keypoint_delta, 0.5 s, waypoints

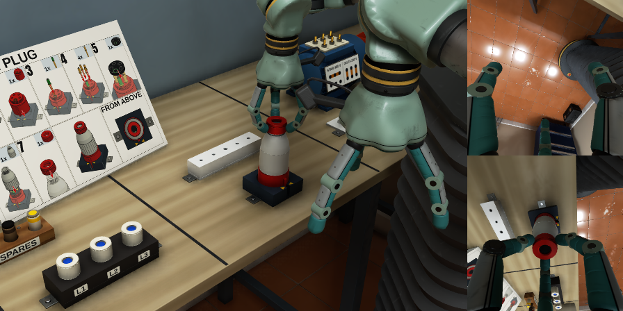R 92 569 1040, 0 100 0, 3 0 -100, 40, tips 0 -28 146, 24 13 146, -24 14 146. L 168 424 589, 0 100 0, -7 0 100, 142, tips 0 82 147, 71 -41 147, -71 -41 147. Camera 729, 1 53 85, 100 -2 0

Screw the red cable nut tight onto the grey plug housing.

R499500500465499493535499507t500500500i500500500m500500500 L500500500
